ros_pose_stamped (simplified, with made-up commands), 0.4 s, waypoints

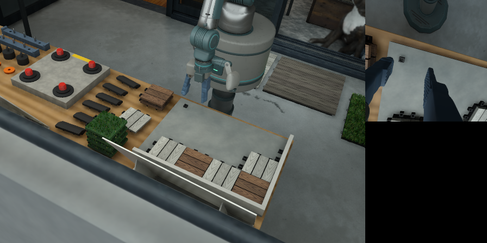R 415 182 86, -4 9 -99, -30 95 10, 66. Base. Camera 1240 804 919, -55 -48 -68, -71 70 8
pose: {position: {x: 0.4155, y: 0.1815, z: 0.0862}, orientation: {x: 0.152, y: -0.987, z: -0.050, w: 0.014}}
gripper: {position: 0.0656}
base: {forward: 0.0000, left: 0.0000, turn_left: 0.000}

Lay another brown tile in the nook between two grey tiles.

pose: {position: {x: 0.4226, y: 0.0248, z: 0.0734}, orientation: {x: 0.161, y: -0.986, z: -0.040, w: 0.010}}
